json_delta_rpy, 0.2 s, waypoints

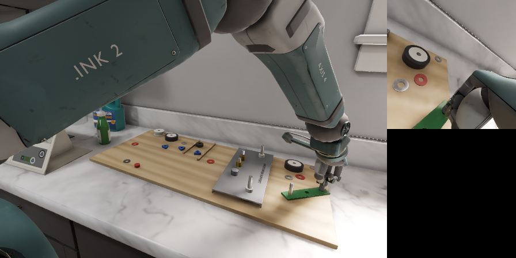R 715 -242 27, 0 0 -100, 93 -37 0, 0, tips 21 44 80, 18 44 123, 6 44 75. Base. Camera 103 -232 362, 76 55 -34, 60 -80 3

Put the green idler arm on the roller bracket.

{"arm": {"position": {"x": 12.5, "y": 19.6, "z": -2.0}, "rotation": {"roll": -0.1, "pitch": 0.0, "yaw": -0.3}, "thumb": {"thumb_x": 0.0, "thumb_y": 0.3, "thumb_z": 0.0}, "index": {"index_x": -1.2, "index_y": 6.1, "index_z": 2.4}, "middle": {"middle_x": -0.2, "middle_y": -0.4, "middle_z": 0.5}}, "base": {"forward": 0.1, "left": 0.0, "turn_left": 0.0}}
